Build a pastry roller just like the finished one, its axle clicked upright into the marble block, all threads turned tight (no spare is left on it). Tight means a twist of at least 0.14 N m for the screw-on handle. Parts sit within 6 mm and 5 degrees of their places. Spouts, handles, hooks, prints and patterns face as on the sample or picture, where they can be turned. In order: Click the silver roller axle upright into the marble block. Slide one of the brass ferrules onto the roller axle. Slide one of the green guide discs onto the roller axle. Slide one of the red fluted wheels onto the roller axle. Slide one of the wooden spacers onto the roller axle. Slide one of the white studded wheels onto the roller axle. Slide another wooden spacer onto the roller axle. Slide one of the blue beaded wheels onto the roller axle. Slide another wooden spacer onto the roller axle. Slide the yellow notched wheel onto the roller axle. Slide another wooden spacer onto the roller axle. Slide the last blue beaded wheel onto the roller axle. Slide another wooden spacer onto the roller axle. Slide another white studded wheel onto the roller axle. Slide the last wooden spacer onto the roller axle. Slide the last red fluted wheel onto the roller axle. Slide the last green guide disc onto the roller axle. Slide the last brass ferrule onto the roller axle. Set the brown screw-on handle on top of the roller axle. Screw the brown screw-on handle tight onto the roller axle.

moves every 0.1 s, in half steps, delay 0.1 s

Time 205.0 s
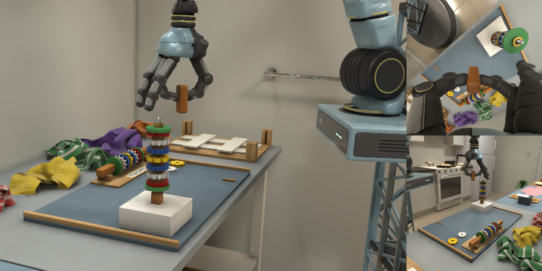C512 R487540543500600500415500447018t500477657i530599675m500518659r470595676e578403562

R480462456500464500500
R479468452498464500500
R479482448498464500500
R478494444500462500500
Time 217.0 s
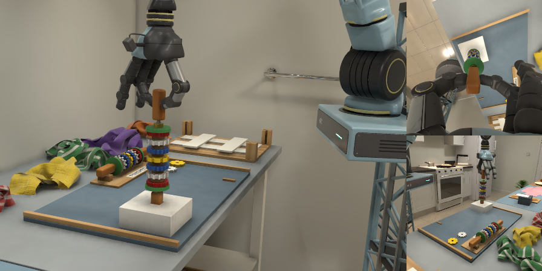C512 R476541517500600500431500572018t500476657i530595676m500518660r470595676e569410542

R500498500500588500500
R500498500500588500500
R500498500502588500500
R500498500502590500500
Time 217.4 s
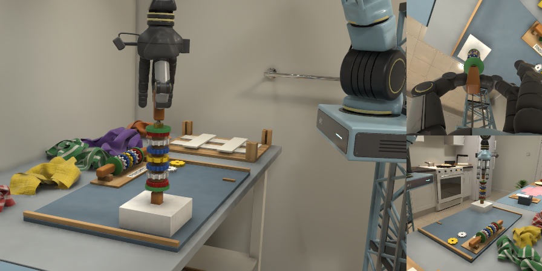C512 R476542517500600500490500599018t500476657i530595676m500518660r470595676e571410538

R500498500500590502500
R500498500500592502500
R500498500500592500500e509508464
R498498498500592500500
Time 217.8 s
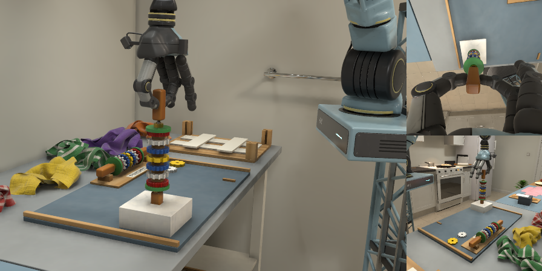C512 R476542517500600500555500583018t500476657i530595676m500518660r470595676e573411533

R498498500500588500500
R498498500500580500500
R498498500500562500500
R498498500500534500500
